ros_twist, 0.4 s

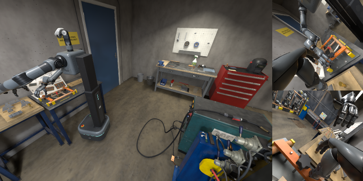R 449 236 55, 4 21 -98, 12 97 22, 66, tips 17 6 124, 27 87 125, 6 88 125, -16 88 121. L 465 383 193, 23 -25 -94, 19 96 -21, 80, tips 17 1 124, 28 -95 125, 6 -95 125, -17 -95 121. Base. Camera -889 1080 822, 12 -84 -53, -99 -16 3

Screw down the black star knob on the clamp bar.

right_twist: {linear: {x: -0.085, y: -0.042, z: -0.010}, angular: {x: -0.20, y: 0.02, z: 0.00}}
right_gripper: {position: 0.066}
right_thumb: {thumb_x: 0.000, thumb_y: 0.000, thumb_z: 0.000}
right_index: {index_x: 0.000, index_y: 0.000, index_z: 0.000}
right_middle: {middle_x: 0.000, middle_y: 0.000, middle_z: 0.000}
right_ring: {ring_x: 0.000, ring_y: 0.000, ring_z: 0.000}
left_twist: {linear: {x: 0.000, y: 0.000, z: 0.000}, angular: {x: 0.00, y: 0.00, z: 0.00}}
left_gripper: {position: 0.080}
left_thumb: {thumb_x: 0.000, thumb_y: 0.000, thumb_z: 0.000}
left_index: {index_x: 0.000, index_y: 0.000, index_z: 0.000}
left_middle: {middle_x: 0.000, middle_y: 0.000, middle_z: 0.000}
left_ring: {ring_x: 0.000, ring_y: 0.000, ring_z: 0.000}
cmd_vel: {linear: {x: 0.000, y: 0.000}, angular: {z: 0.000}}
